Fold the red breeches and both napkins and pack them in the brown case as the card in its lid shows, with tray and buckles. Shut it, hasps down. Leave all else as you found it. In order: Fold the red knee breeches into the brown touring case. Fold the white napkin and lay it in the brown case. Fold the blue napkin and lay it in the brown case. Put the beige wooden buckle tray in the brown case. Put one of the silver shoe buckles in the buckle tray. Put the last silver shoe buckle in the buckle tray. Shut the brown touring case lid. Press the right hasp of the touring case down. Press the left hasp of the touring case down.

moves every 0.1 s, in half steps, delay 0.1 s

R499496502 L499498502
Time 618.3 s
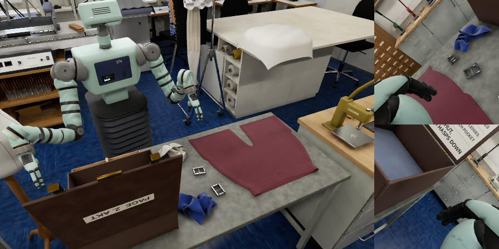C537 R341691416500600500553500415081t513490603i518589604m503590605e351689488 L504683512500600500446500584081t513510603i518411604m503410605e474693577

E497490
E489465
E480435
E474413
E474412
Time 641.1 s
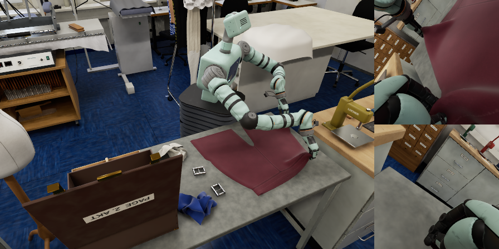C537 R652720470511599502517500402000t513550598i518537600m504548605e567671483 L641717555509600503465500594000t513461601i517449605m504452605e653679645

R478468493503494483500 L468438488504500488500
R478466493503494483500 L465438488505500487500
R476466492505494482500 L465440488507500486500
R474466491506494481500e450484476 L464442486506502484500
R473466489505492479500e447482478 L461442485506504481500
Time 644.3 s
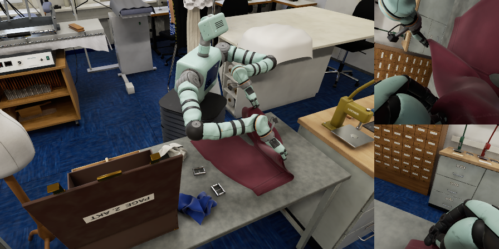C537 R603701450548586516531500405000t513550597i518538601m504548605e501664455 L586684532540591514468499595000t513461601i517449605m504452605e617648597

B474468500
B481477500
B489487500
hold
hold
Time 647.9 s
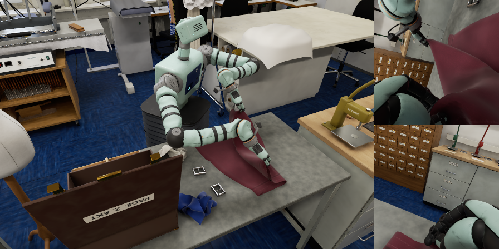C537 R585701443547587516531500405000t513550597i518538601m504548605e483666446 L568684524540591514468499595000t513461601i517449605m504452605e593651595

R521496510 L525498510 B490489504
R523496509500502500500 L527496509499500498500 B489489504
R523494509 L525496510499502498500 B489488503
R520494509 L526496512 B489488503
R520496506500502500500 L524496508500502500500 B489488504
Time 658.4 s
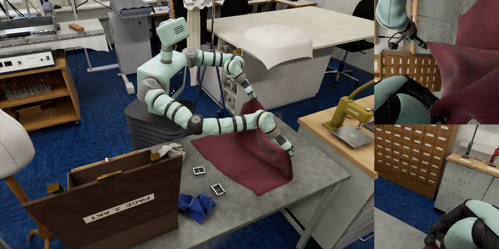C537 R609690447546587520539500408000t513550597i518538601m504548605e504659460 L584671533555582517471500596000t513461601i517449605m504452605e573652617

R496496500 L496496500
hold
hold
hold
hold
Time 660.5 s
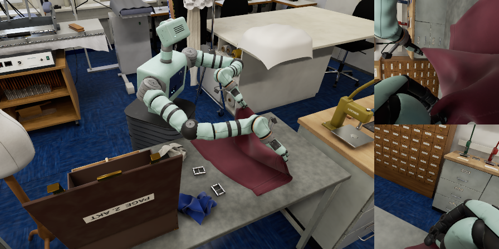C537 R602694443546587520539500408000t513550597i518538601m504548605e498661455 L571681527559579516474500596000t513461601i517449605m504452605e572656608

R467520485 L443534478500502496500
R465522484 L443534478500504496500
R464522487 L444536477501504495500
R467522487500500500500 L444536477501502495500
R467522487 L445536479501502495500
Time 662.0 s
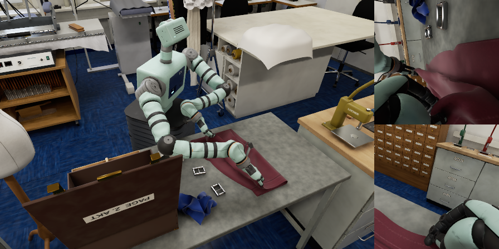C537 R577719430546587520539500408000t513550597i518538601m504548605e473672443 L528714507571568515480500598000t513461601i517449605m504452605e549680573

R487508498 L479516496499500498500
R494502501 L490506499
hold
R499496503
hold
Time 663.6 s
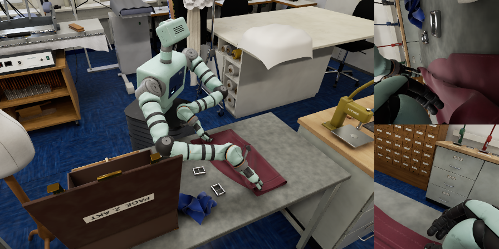C537 R575721429546587520539500408027t511523605i519559606m503565606e471673442 L525718506573567514480500598034t513482605i517436606m503435606e545682570

R497496502t501490499m500503499 L497498502i500497500
Rt500499500i500505500m500499500 Lm500499500
Rt500503500 L498498504
L498498504
L497498502t500499500
R497496502
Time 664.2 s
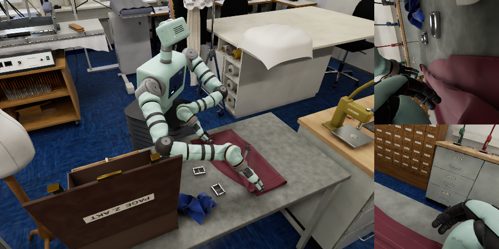C537 R574721428546587520539500408051t513508604i518571606m503571605e471673442 L524718506573567514480500598051t513493604i518429606m504429605e545682570

hold
L497498502
hold
L498498504
R497496502 L498498504502502499500
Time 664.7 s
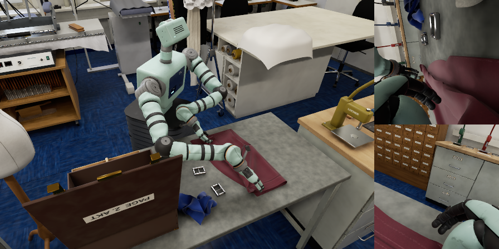C537 R574721428546587520539500408050t513508604i518571606m503571605e470673442 L524718506573567514480500598050t513492604i518429606m504429605e544683570

hold
hold
hold
R501486509497500502500t500494500i500505500m500505500 L502486503498498504500t500506500i500495500m500495500
R504474514497500507500t500489500i500511500m500511500 L506474506497498511500t500511500i500489500m500489500
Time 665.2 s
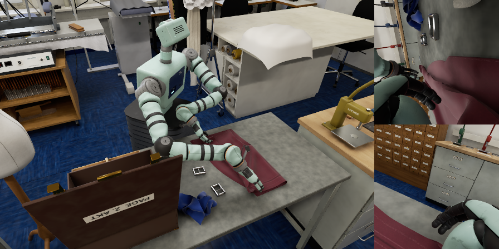C537 R574721428546587519539500408051t513508604i518571606m503571605e470673442 L524718506573567514481500598050t513492604i518429606m504429605e544682569

R506464522496500509500t500486500i500511500m500514500 L512462509495500519500t500514500i500488500m500486500
R506460534494500513500i500509500 L519456512494500525500i500490500e539472523
R509464541491500517500 L526462512493500527500
R507476547491500520500 L532474514494498532500
R505488551492500521500 L536486518495498534500
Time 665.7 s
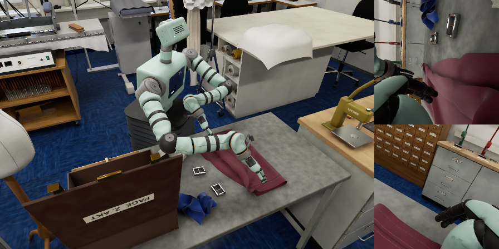C537 R575713436535593514539499408080t513493604i518585606m503585605e475669442 L528710508556582511481501598080t513507604i518414605m504415606e552678575

R505494555492500521500 L539494518492498533500
R505496558492500521500 L543498521492498533500
R503496559492500521500 L547500523493498535500
R502498562492500521500e547494528 L549504524493498535500
R499500564491500520500 L550508526492498533500
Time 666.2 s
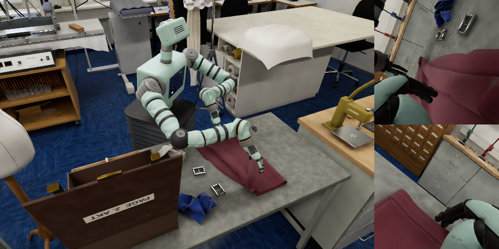C537 R576713451516598506539500408080t513493604i518585606m503586605e486669448 L539710513526596505479500598080t513507604i518414605m504414606e563676593

R497498560492500519500 L549510524492498530500
R498498555493500516500 L545512520495498526500
R498500543494500513500 L534510517495500519500
R497500530496500509500 L522508513497500514500
R498498515 L511502507
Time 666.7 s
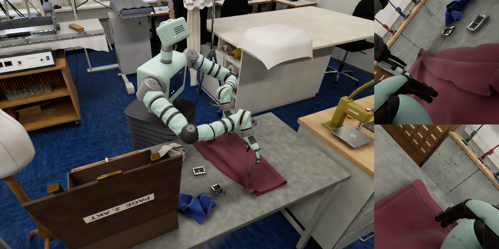C537 R576714465501600500539499408080t513493604i518585606m503586605e496668455 L551713518502600500477501597080t513507604i518414605m504414606e565678610

hold
hold
hold
hold
R491514501 L490514487498488501500
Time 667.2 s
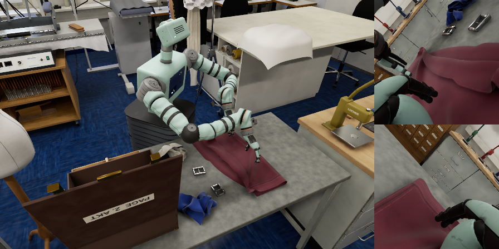C537 R576714466500600499539499408080t513493604i518585606m503586605e497668457 L552714519500600500477500597080t513507604i518414605m504414606e566679612

R484532500 L481532476498476501500
R480538498 L478538471500474500500
R482538497 L478538471499474498500
R483536499503500501500 L478538471499474498500
R484534500 L480532475500476500500
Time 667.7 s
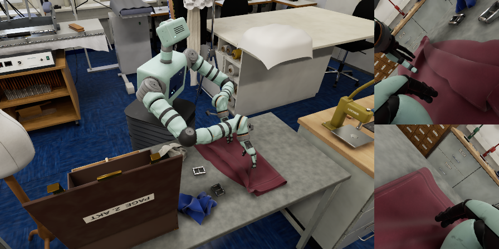C537 R572723465500600500539500408080t513493604i518585606m503586605e494673456 L547723511500600499457501590080t513507604i518414605m504414606e561686605

R489518502 L487518487500484500500
R495504503 L495504496
L498498501
hold
hold
R498498501 L498498501
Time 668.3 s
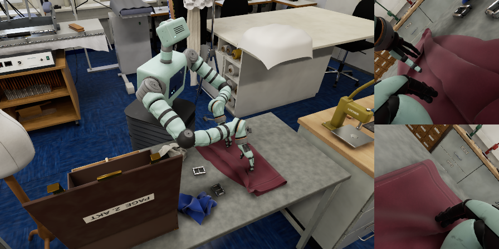C537 R570727465500600501539501408080t513493604i518585606m503586605e493675456 L545727509500600499448500586080t513507604i518414605m504414606e556690600

L498500501
R498498501
R498500501 L499500503
L499502503
R499498503
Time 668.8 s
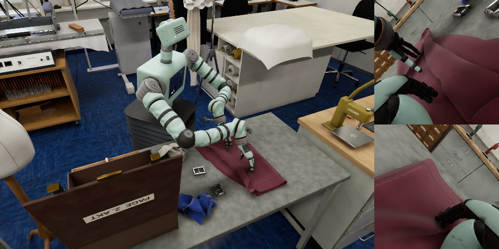C537 R570728465500600501539501408080t513493604i518585606m503586605e493675456 L545728509500600499448500586080t513507604i518414605m504414606e556691600

R499498503 L498500501
R498500501 L498500501
L498500501
R498500501 L498500501
L499500503
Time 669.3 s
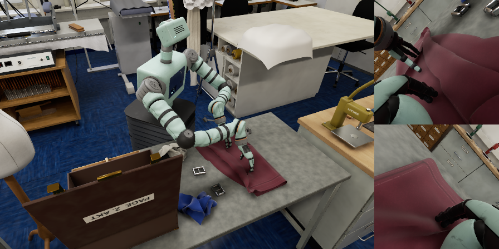C537 R570729465500600501539501408080t513493604i518585606m503586605e493676456 L545729508500600499448500586080t513507604i518414605m504414606e556691600

R499500503 L499500503
L498500501
L498500501
R497498502
hold
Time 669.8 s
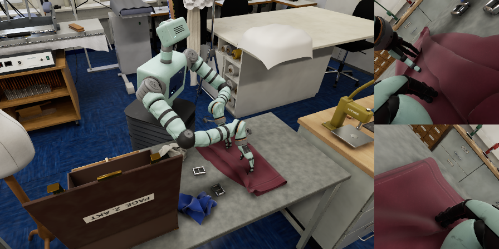C537 R570729465500600501539501408080t513493604i518585606m503586605e493676456 L545730508500600499448500586080t513507604i518414605m504414606e556691600

hold
hold
Re506486499
Re515464493
Re519450493
R499496503500500500500e520446495
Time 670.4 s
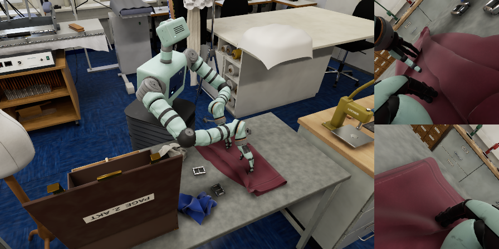C537 R570730465500600500539500408080t513493604i518585606m503586605e494672455 L545730508500600499448500586080t513507604i518414605m504414606e556691600

R498496501e522446498
Re519458500
hold
hold
Rm500499501 L497498502
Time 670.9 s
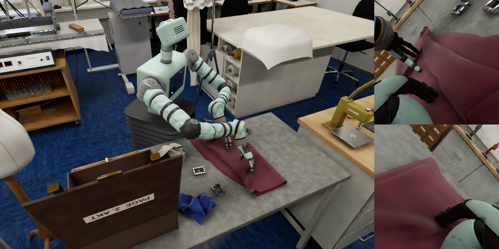C537 R570730465500600500539500408080t513493604i518585606m503586605e498660454 L545730509500600499448500586080t513507604i518414605m504414606e556691600

R495496499 L493498500
R488496496 L487496498
R483498494 L482496497499502498500
R478498495497500499500 L476498496
R475498494 L475498494
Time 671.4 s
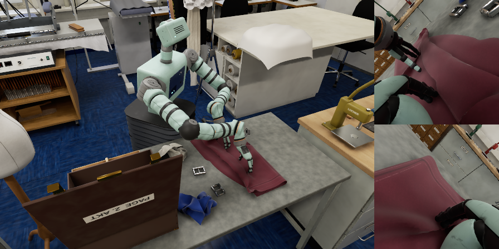C537 R568729464500600500539500408080t513493604i518585606m504585606e496660453 L543730508500600499449501586080t513507604i518414605m504414606e555692599

R476498491m499500499 L474496492500502500500
R478496490 L475496494
R476496491m499501499 L475498494499502498500
R477498493 L475498494
R477498493497500499500 L474496495
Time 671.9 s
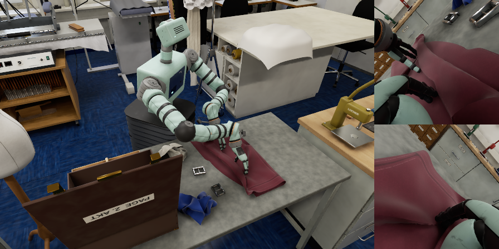C537 R562729461501600499539499408080t513493604i518585606m503585605e491659449 L536730506501600499450501587080t513507604i518414605m504414606e552694596

R477496493 L474498495499502498500
R477496493m501500500 L475498494
R483496494 L481496495498502501500
R486496497 L487498498
hold
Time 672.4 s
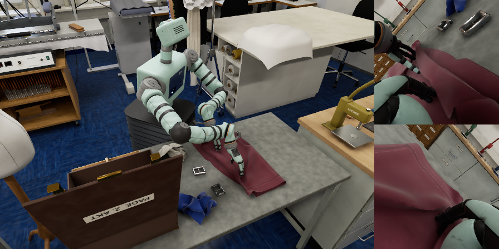C537 R556729459501600498539498408080t513493604i518585606m504586605e487659445 L530730503501600498451502587080t513507604i518414605m504414606e549695592

L497496502
hold
hold
hold
L499498503
R499498503
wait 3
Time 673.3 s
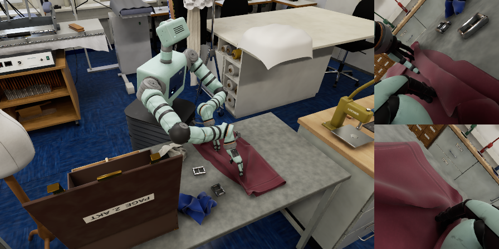C537 R556730459501600498539498408080t513493604i518585606m504586605e486659445 L529730503501600498452502588080t513507604i518414605m504414606e549696592

R496496500 L494496501
R492496498499500498500 L488496500499502498500
R486496497501500497500 L482498497499504498500
R482496497501500497500 L476498496500504500500
R476496496501502495500 L471496494500506500500
R474496492501502495500 L468496494500506500500
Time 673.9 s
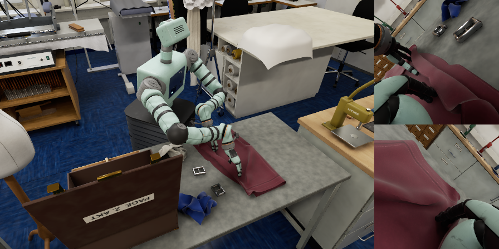C537 R553729458502600498539497408080t513493604i518585606m504586605e484658443 L526730502502600498454503589080t513507604i518414605m504414606e547696590

R473494490500500496500 L467496492500506500500e494496483
R472496491502500496500 L467496492500508500500
R470496490502500496500e473488486 L465494493500508500500
R468494489502500496500 L463494492500508500500
R470492490501500495500 L464494491498508501500
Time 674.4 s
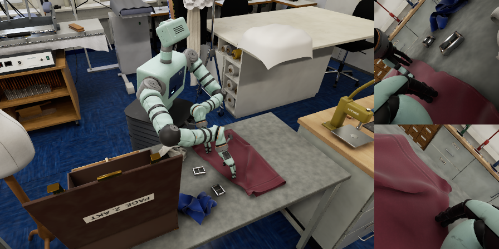C537 R546729455507600500539497408080t513493604i518585606m504586605e476656439 L517729500502600498460503592080t513507604i518414605m504414606e545696586

R474492492 L470494492498508501500
R481492495502500496500 L478492495500508500500
R486488497 L485486498502506499500
R490478499503500498500 L487478498503504501500
R493468500503500498500 L490470499
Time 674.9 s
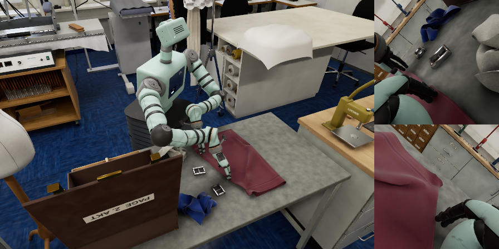C537 R540728452511599502539497408080t513493604i518585606m504586605e468654436 L509728497502600498466502594080t513507604i518414605m504414606e542696581

R496464500 L493464500501502502500
R497466502502500499500 L496464500501504502500
R498472501 L498472501
R498480501502500499500 L498480501
R499488503 L497488502
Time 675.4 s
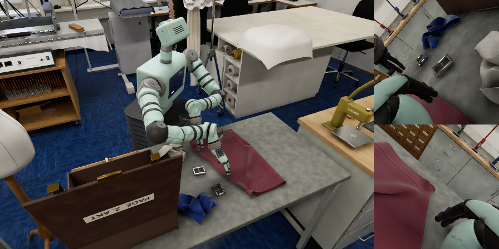C537 R539720452513599504539499408080t513493604i518585606m504586605e465649435 L508720496500600500469501595080t513507604i518414605m504414606e542694578

hold
hold
R499488505501496502500t500498499i500503499m500502500 L509486507502498499500t500503499i500498499m500497500
R500478507499494503500t500496499i500504499m500504501 L519474512502494499500t500504499i500497499m500496500
R501468509498490504500 L527462518500490500500i500497499e519486508
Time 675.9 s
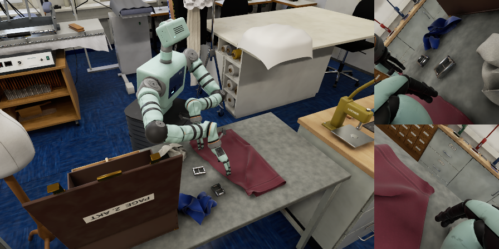C537 R539718452513599505540500408080t513493604i518586605m504586605e464648435 L509718497500600500468500595081t513507604i518414605m504414606e543693578

R500460512498486504500m500502500 L538452524500486500500
R499454514498484504500 L549446531500482500500
R499452514499482505500 L554444535500480500500e539468518
R499456514499482505500 L556452539500480500500e550454521
R499462514498482504500 L559460539502480499500e545462529
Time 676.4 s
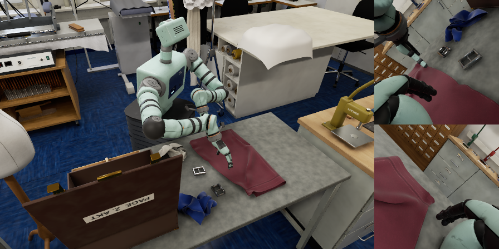C537 R539708454508600505552500414081t513489603i518589604m504590605e462642435 L520705504500600500455500589081t513511603i518411604m504411606e550688582

R499468514498484504500 L560468541502482499500
R497472514498486504500 L559474544500482500500
R497474514498486501500 L557478548500482500500
R497474514498486501500 L554478551502484499500
R497476514498484501500 L555478556502484499500
